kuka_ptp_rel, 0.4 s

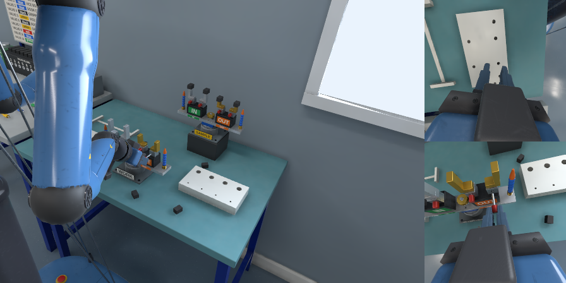R joints -33 -42 122 -33 -45 49, 316 -165 136, 71 0 -70, 0 -100 0, 11. L joints 25 3 92 15 -108 -129, 399 304 103, -10 -32 -94, -96 29 0, 25. Torso joints 837. Base. Camera -327 -715 779, 77 34 -55, 46 -88 10

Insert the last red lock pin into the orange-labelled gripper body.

R: PTP_REL {A1 2.67, A2 1.15, A3 -0.44, A4 2.14, A5 1.09, A6 -3.89}
R: GRIP(0.5)
L: PTP_REL {A1 0.03, A2 -0.06, A3 0.09, A4 0.01, A5 -0.02, A6 -0.03}
